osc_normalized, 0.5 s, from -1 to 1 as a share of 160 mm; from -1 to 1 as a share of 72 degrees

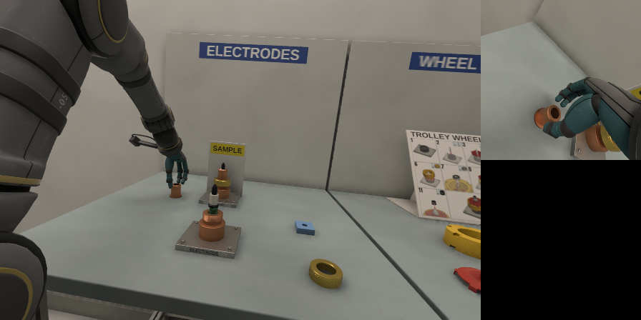R 578 50 895, 0 0 -100, 99 -17 0, 40, tips 13 13 105, 20 65 105, 5 66 105. Base. Camera -30 -207 1087, 98 11 -17, 12 -99 9

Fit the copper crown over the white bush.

[0.000, -0.002, -0.028, 0.000, 0.000, 0.000, 0.16, 0.000, 0.028, 0.000, 0.000, -0.021, 0.000, 0.001, -0.030, 0.000, 0.000, 0.000, 0.000]
